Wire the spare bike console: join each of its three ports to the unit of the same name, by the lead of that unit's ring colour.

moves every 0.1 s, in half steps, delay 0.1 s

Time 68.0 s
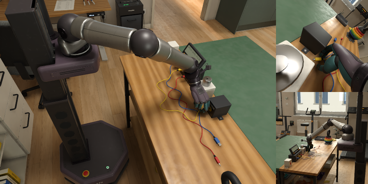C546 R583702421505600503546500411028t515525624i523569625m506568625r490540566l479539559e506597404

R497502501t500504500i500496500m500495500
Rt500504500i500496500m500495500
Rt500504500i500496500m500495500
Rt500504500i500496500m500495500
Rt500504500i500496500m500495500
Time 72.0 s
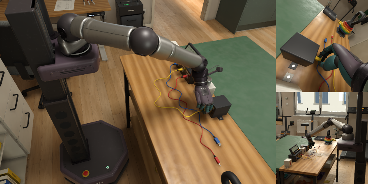C546 R584694410505600501522500402006t515536624i524558625m505556625r490543556l478542551e506594404

hold
hold
hold
R506496506498504499500t505533484i497483493m500484491
R509494508498510499500t507542474i496478489m499478487
R511494512500516500500t507543474i495477489
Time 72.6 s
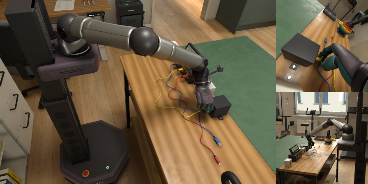C546 R585694410505600501520500402005t514537624i523558625m507556625r490543556l478542551e507595405

R515494514501518498500i496477489
R519494514501518498500m498477487
R523494517500516496500t508543474i495476489
R524494518499514497500
R521496516501512498500
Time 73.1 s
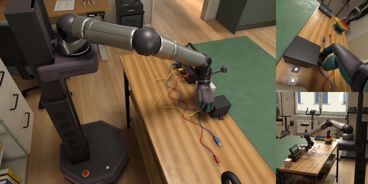C546 R587693412505600500508500400004t512538623i522558626m506557625r490543556l478542551e509598410

R518494516
hold
Rt511542474i497475488m499474486
hold
hold
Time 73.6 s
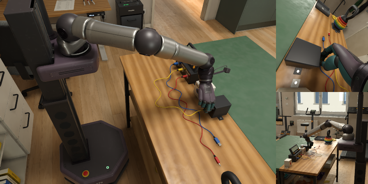C546 R588693411504600499503499400003t509540623i523558626m505559626r490543556l478542551e510600411

R501498506
R492498497t512541475m499473485
R490498496t510531484i497483492m500481489r500499502l500499501
R494498498t506508496i499497497m500496496r500498506l501498505
Rt505490501i500508500m502507499
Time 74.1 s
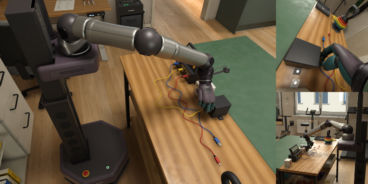C546 R587693411505600500504500400005t510538623i524558625m502558625r490541558l478540553e509598410

Rt505488501i500509500m504510500l501499507
Rt504487502i500509501m502509501r500500502
Rt501494501i500504500m501504500r500500502
Rt500499500i500501500r500500502
Ri500499500m500499500r500500502
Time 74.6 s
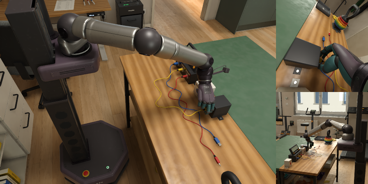C546 R587693411505600500504500400026t515526624i524568625m507568625r490541564l479539560e509598409

Rr500500502
Rr500500502
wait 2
R491470499t500499500i500501500m500501500e495486490
R485438498e485462479
R482398495
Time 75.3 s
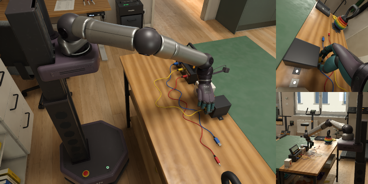C546 R586688411506600500504500400027t515525624i524568626m507568625r490540566l479539560e508596407

R482372495
R482356495
R483348497501500498500
R485346498
R485346498
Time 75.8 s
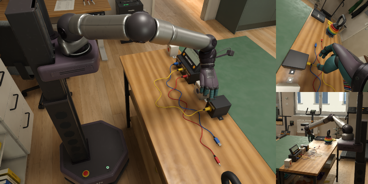C546 R583662410506600501504500400028t515525624i524568626m507568625r490540566l479539560e501577403

R481348500e461422494
R475354503500500500500e458426495
R454378516e453430492
R434410529
R427448537
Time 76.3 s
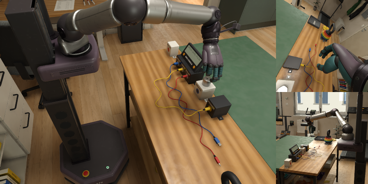C546 R577635412507600501504501400028t515525624i524568626m507568625r490540566l479539560e492562401

R434476534
R457492523500500500500
R476498511
hold
hold
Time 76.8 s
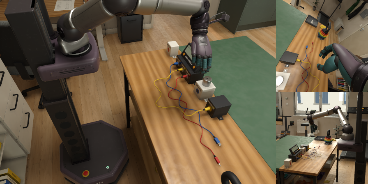C546 R568632416507600501504500400028t515525624i524568626m507568625r490540566l479539560e487556400

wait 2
B500494499
B500484499
B500473499
B501462499
B501452499
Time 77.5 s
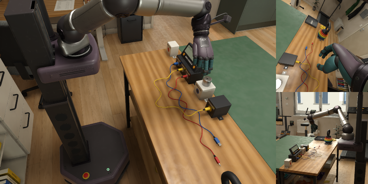C546 R570632409507600500504500400028t515525624i524568626m507568625r490540566l479539560e490557391

R499500497 B501444499
B501439499
B501435499
B501432499
B501431498
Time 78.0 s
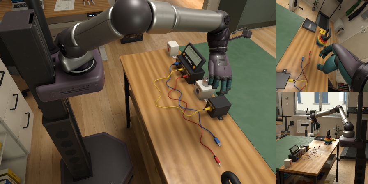C546 R581632375507600501504500400028t515525624i524568626m507568625r490540566l479539560e500557359

B501433498
B501436499
B501441499
B501448499
B500457499
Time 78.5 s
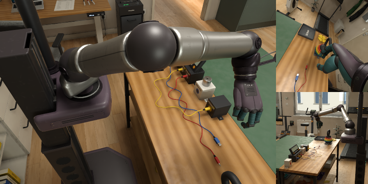C546 R590632345507600501503501400028t515525624i524568626m507568625r490540566l479539560e509557328

B500466499
B500477499
B501488500
hold
hold
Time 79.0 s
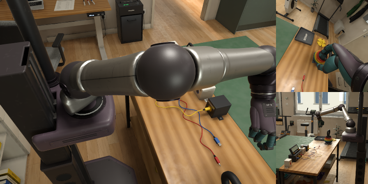C546 R594632332507600501503501400028t515525624i524568626m507568625r490540566l479539560e513556318

hold
hold
hold
hold
hold
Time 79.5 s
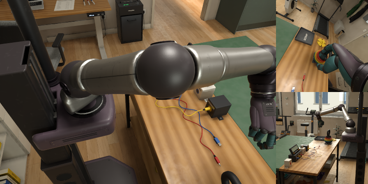C546 R594632332507600501503500400028t515525624i524568626m507568625r490540566l479539560e513557318

R498502503500502500500
R497518519500514500500
R495540537500528500500
R497566562500544500500
R495584579500556500500
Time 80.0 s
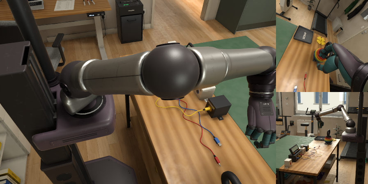C546 R594639338507600500487501401028t515525624i524568626m507568625r490540566l479539560e518560321

R493594590500564500500
R494598593499568502500
R494600593499570502500e576582586
R494602593501570503500e568586588
R495600591500570500500e557586586
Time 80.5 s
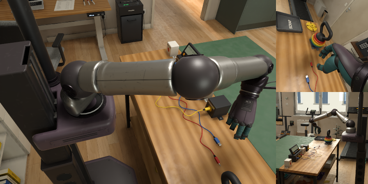C546 R593660357505600497442500418028t515525624i524568626m507568625r490540566l479539560e534576336

R494596588500568500500e548594578
R495590579500566500500
R494586570502564501500
R494588562502558501500
R494592558500552500500
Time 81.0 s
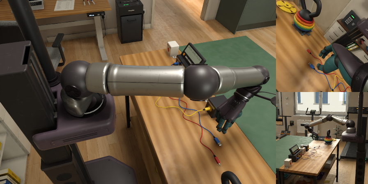C546 R592678372502600495412500452028t515525624i524568626m507568625r490540566l479539560e542595350

R495584549500542500500
R497568536500534500500
R496542521501522498500
R497520508
hold
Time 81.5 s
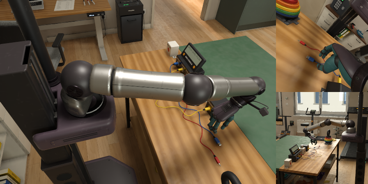C546 R592689378502600494405500469028t515525624i524568626m507568625r490540566l479539560e543607357

hold
hold
R499516487
R499532476
R499550468
R499554471
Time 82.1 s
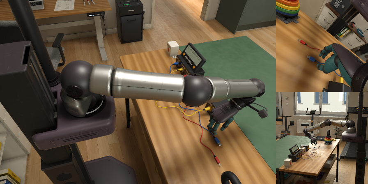C546 R592694376502600494405500469028t515525624i524568626m507568625r490540566l479539560e543609356

R498550480500498500500
R499538490t500505500i500494500m500495500
R498526496
R498516499i500494500m500495500
Rt500504500i500494500m500495500
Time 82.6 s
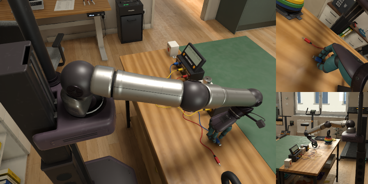C546 R592701373502600494405500469019t515529624i524563626m507564625r490540566l479539560e543615358

Ri500494500m500495500
Rt500503500i500493499m500495500
Rt500501500i499498499m499500500
Rt501510497i499495498m499497498r500500499l500500499
Rt502518494i498492497m499494497r500500497l500500497
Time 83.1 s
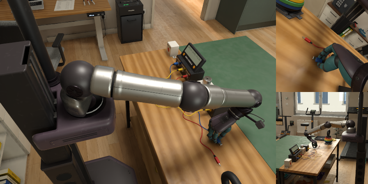C546 R592702373501600494405500469013t515530625i524558626m506560625r490540566l479539560e543615358

Rt503523492i498489496m500491496
Ri497488496m500491496r500500497l501500497
Rm500490496r500500497l501501498
Rt502521492l501501498
R495486504i498488495r500500497l500500498
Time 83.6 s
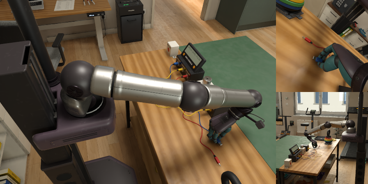C546 R592702373502600494405500469010t515533624i524558626m506559625r490540561l479540555e543615358

R490458512
R480436528501488498500t502518494i498489496m499492497r500501497l500500498
R467426548503466499500t502514495i498492497m499493497l500501498
R454436570502448501500r500501498l500501498
R442448589500438500500t503516495i498491497r499501498
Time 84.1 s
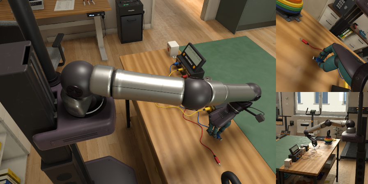C546 R588692380503600496410500456011t515533624i524558626m506559625r490541557l479541552e543604354

R435464599500434500500t503518494i498490496m500492496l500501499
R433478602500432500500t503520493i498489496m500491496r499501499
R432488604500430500500t503521492i497488495r500501499
R431494606499430502500
R429496609499430502500m500490496
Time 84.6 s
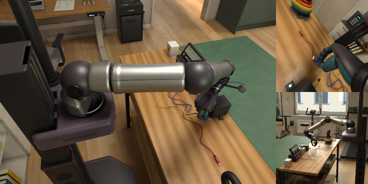C546 R575687400505600497441500419010t515533624i523558625m506559625r490542556l478542551e543594363

R430500607500430500500
R432504604502430501500t503519493i499489496m499491496r500501500
R435508599502432501500t502514496i499491497m499493497
R437516597502434501500
R438526595500438500500
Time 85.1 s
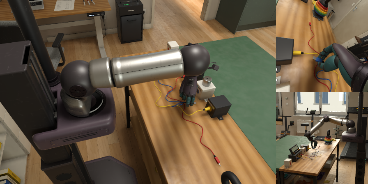C546 R563688420505600499481500402010t515533624i524557626m506559625r490543556l478542551e542592377

R443530587501446498500t502515495
R452528569500456500500i498492497
R468520546500468500500
R482510524
R493504507
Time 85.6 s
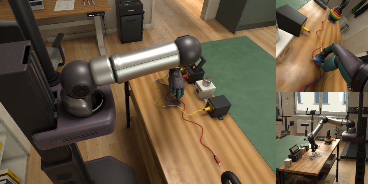C546 R554693435505600500515500401011t515532624i524557626m506559625r490543556l478542551e539594389

hold
hold
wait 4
R501498498
hold
hold
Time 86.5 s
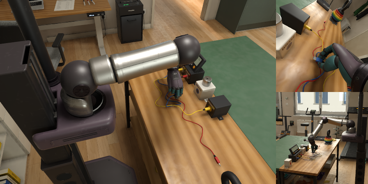C546 R553694436505600501516500401011t515532624i524557626m506559625r490543556l478542551e539594389

hold
R518500502498506499500
R541500507495510497500
R565500513493514496500
R576500517493514496500
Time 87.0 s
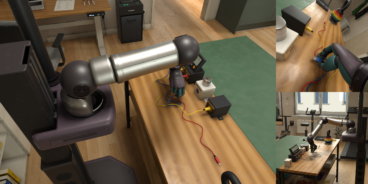C546 R559694437506600498512497401011t515533624i524557626m506559625r490543556l478542551e539596392

R578498518495512497500
R570498516
R558498513
R544498509
R532498506
